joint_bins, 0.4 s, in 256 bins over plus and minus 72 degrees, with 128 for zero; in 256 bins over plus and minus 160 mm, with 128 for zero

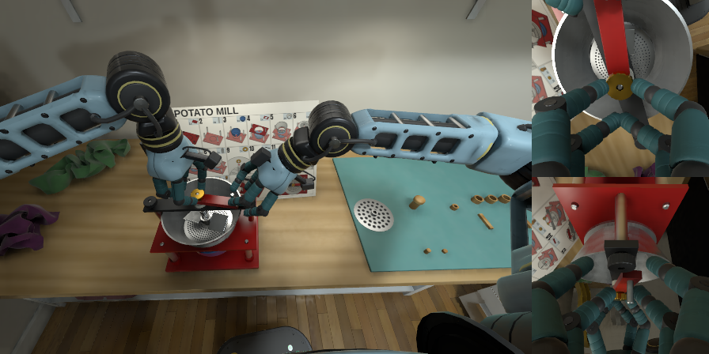R joints 94 53 -90 127 -78 49 78, 390 -7 1057, 8 67 -74, -99 12 0, 50, tips 19 -33 131, 19 33 131, -19 21 134, -19 -13 131. L joints 94 38 -79 112 -83 101 -131, 412 102 1066, 1 0 -100, -90 44 -1, 19, tips 20 17 129, 19 -18 131, -19 -5 126, -19 5 127. Torso joints 714. Base. Camera 130 -13 1411, 64 -11 -76, -16 -99 0

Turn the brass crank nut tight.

128 128 128 128 128 128 128 96 128 131 128 128 124 128 128 147 126 128 115 128 128 128 128 128 129 128 133 17 130 149 139 127 94 153 128 105 146 128 151 146 128 128 128 128
